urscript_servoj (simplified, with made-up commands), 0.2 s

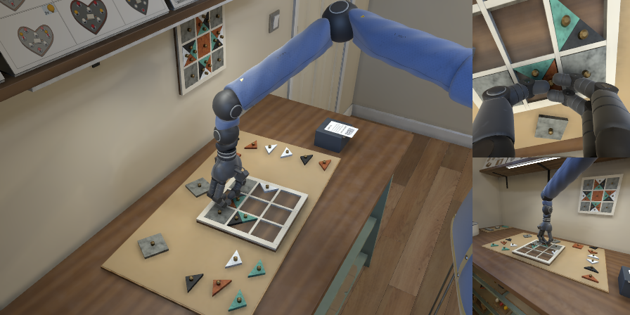R joints 98 39 -120 94 -63 6 82, 802 -282 32, -1 4 -100, 47 88 3, 0, tips 0 -14 159, 15 11 160, -15 4 157. Torso joints 774. Base. Camera 444 764 1004, 24 -77 -58, -96 -29 -1
servoj([1.7038, 0.6891, -2.0872, 1.6363, -1.1078, 0.0992, 1.4254])
rq_move(255)
set_thumb([0.000, -0.014, 0.159])
set_index([0.015, 0.011, 0.160])
set_middle([-0.015, 0.004, 0.157])
set_torso([0.774])
set_base([0.000, 0.000, 0.0000])

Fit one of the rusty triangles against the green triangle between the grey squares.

servoj([1.7064, 0.6873, -2.0855, 1.6369, -1.1128, 0.1006, 1.4277])
rq_move(250)
set_thumb([0.000, -0.017, 0.159])
set_index([0.015, 0.013, 0.160])
set_middle([-0.015, 0.007, 0.158])
set_base([0.000, 0.000, 0.0006])
